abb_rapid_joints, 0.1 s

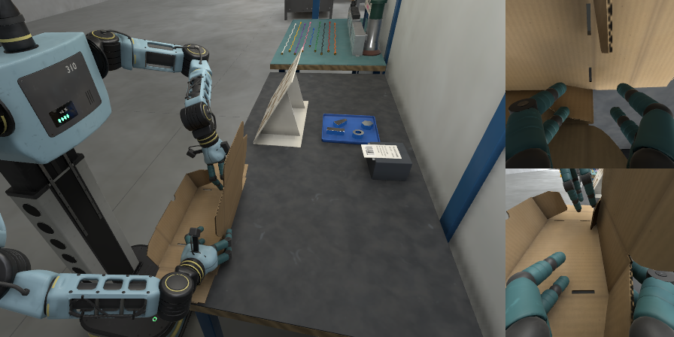R joints 33 39 -54 67 128 -64 -15, 480 -106 831, 0 93 -36, 100 2 4, 63, tips 19 -38 131, 19 41 131, -19 37 131, -19 -37 131. L joints 71 39 -94 111 52 -77 -12, 464 104 866, 31 0 -95, 0 100 0, 64, tips 19 42 132, 19 -38 133, -19 -37 132, -19 37 132. Torso joints 722. Base. Camera 719 -545 1435, -20 76 -62, 98 21 -6
T_ROB_R: MoveAbsJ [33.5,38.9,-53.7,67.5,128.4,-64.2,-14.5], vmax, fine, tool0;
T_ROB_R: g_MoveTo 62.9;
T_ROB_R: Set_thumb [18.6,-38.1,130.9];
T_ROB_R: Set_index [18.6,41.0,131.3];
T_ROB_R: Set_middle [-18.6,36.5,130.6];
T_ROB_R: Set_ring [-18.6,-37.2,131.1];
T_ROB_L: MoveAbsJ [71.1,38.7,-94.0,111.2,52.1,-76.5,-11.7], vmax, fine, tool0;
T_ROB_L: g_MoveTo 64.1;
T_ROB_L: Set_thumb [18.5,42.4,132.0];
T_ROB_L: Set_index [18.6,-37.9,132.7];
T_ROB_L: Set_middle [-18.6,-36.8,132.5];
T_ROB_L: Set_ring [-18.6,37.2,132.3];
Set_torso [722.5];
Set_base [0.0,0.0,0.0];

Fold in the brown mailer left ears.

T_ROB_R: MoveAbsJ [33.2,38.6,-53.7,67.1,128.0,-63.8,-15.4], vmax, fine, tool0;
T_ROB_R: g_MoveTo 46.6;
T_ROB_R: Set_thumb [18.7,-38.4,130.9];
T_ROB_R: Set_index [18.6,33.8,131.3];
T_ROB_R: Set_middle [-18.6,34.6,130.6];
T_ROB_R: Set_ring [-18.6,-32.4,131.0];
T_ROB_L: MoveAbsJ [75.5,40.1,-89.4,110.1,72.0,-84.1,-19.1], vmax, fine, tool0;
T_ROB_L: g_MoveTo 46.8;
T_ROB_L: Set_thumb [18.5,31.4,130.0];
T_ROB_L: Set_index [18.6,-25.9,129.7];
T_ROB_L: Set_middle [-18.6,-25.8,129.4];
T_ROB_L: Set_ring [-18.6,25.2,129.3];
Set_base [0.1,0.1,0.0];
